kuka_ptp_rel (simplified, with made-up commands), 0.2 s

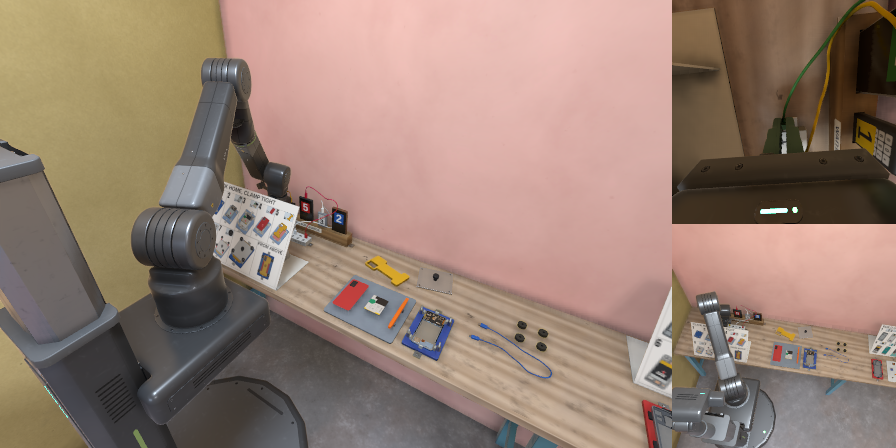R joints -27 63 80 13 35 -74, 561 214 33, 0 14 -99, 100 0 0, 6. Torso joints 439. Base. Camera -231 -555 711, 72 45 -52, 54 -84 2

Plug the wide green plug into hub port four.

PTP_REL {A1 0.68, A2 -0.40, A3 0.39, A4 0.11, A5 0.10, A6 -0.76}
GRIP(6.9)
SET_base({forward -0.1, left 0.1, turn_left 0.07})
